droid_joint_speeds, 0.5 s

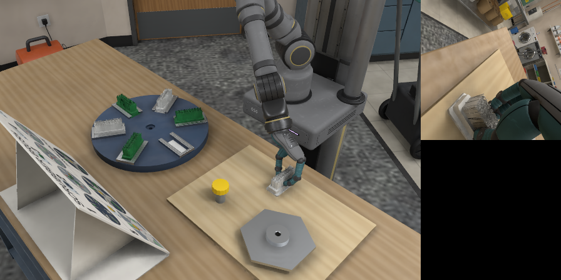R joints 35 36 72 116 -24 19 -52, 426 267 35, 31 0 -95, 1 100 0, 17, tips 12 23 104, 18 52 106, 2 53 105. Torso joints 490. Base. Camera 1036 654 726, -53 -56 -63, -73 69 0

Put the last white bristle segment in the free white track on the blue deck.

[0.50, -0.40, 0.41, -0.05, 0.28, 0.21, 0.25, 0.98, 0.000, 0.000, 0.000, 0.000, 0.000, 0.000, 0.000, 0.000, 0.000, 0.000, 0.000, 0.000, 0.000]
